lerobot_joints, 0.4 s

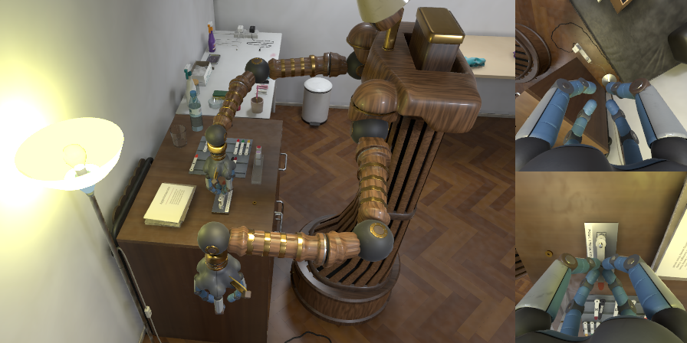R joints -4 88 -99 78 91 -80 123, 624 232 920, -1 1 -100, 74 -67 -1, 12, tips 0 -16 177, 16 1 177, 1 16 177, -16 -1 177. L joints 93 84 -82 87 83 -98 -87, 502 780 1018, 0 0 -100, -17 99 0, 33, tips 0 26 179, 26 0 179, 0 -26 178, -27 0 179. Torso joints 319. Base. Camera 311 1361 2062, 10 -74 -67, -99 -14 0
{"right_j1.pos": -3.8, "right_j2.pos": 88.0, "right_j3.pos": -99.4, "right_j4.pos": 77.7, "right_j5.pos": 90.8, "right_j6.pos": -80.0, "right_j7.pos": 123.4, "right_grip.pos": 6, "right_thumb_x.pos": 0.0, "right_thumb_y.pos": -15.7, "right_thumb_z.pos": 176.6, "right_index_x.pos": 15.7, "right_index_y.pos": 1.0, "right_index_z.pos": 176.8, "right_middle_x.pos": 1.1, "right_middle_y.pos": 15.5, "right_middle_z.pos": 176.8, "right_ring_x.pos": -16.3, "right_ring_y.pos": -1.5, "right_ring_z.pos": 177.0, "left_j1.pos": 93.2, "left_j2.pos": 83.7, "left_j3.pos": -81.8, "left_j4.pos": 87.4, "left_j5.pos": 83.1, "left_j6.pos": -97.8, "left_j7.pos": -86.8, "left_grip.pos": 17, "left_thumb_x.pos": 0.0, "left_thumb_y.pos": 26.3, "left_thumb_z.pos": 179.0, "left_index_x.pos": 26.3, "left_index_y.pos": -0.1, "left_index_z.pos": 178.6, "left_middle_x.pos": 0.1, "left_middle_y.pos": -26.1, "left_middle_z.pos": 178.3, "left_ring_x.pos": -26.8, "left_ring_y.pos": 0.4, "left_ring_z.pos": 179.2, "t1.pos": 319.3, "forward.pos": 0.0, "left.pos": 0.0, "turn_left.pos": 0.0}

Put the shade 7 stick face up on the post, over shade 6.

{"right_j1.pos": -4.2, "right_j2.pos": 86.7, "right_j3.pos": -101.0, "right_j4.pos": 76.8, "right_j5.pos": 89.9, "right_j6.pos": -78.1, "right_j7.pos": 123.2, "right_grip.pos": 0, "right_thumb_x.pos": 0.0, "right_thumb_y.pos": -14.1, "right_thumb_z.pos": 175.9, "right_index_x.pos": 10.8, "right_index_y.pos": 0.0, "right_index_z.pos": 174.0, "right_middle_x.pos": 0.0, "right_middle_y.pos": 11.3, "right_middle_z.pos": 174.8, "right_ring_x.pos": -11.6, "right_ring_y.pos": 0.1, "right_ring_z.pos": 174.8, "left_j1.pos": 93.2, "left_j2.pos": 83.7, "left_j3.pos": -81.9, "left_j4.pos": 87.5, "left_j5.pos": 83.1, "left_j6.pos": -97.8, "left_j7.pos": -86.7, "left_grip.pos": 17, "left_thumb_x.pos": 0.0, "left_thumb_y.pos": 26.2, "left_thumb_z.pos": 179.0, "left_index_x.pos": 26.4, "left_index_y.pos": 0.0, "left_index_z.pos": 178.6, "left_middle_x.pos": 0.0, "left_middle_y.pos": -26.2, "left_middle_z.pos": 178.3, "left_ring_x.pos": -26.7, "left_ring_y.pos": 0.4, "left_ring_z.pos": 179.2, "t1.pos": 319.7, "forward.pos": -0.1, "left.pos": 0.0, "turn_left.pos": 0.0}
